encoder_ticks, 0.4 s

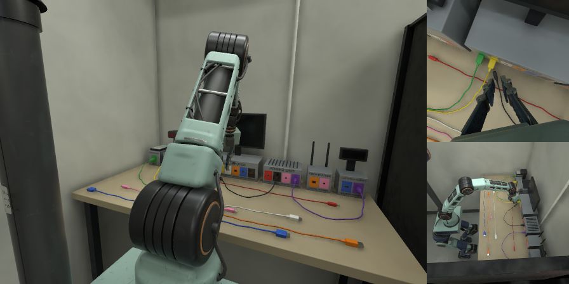R joints 0 34 15 83 -3 48 -22, 648 144 76, 25 16 -96, 58 -82 2, 19. Torso joints 263. Base. Camera -218 -155 363, 91 37 -19, 38 -92 2
2043,2440,2216,2988,2014,2590,1793,19,263,0,0,2048

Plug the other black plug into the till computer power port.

2033,2455,2220,2982,2011,2577,1791,19,263,0,0,2048
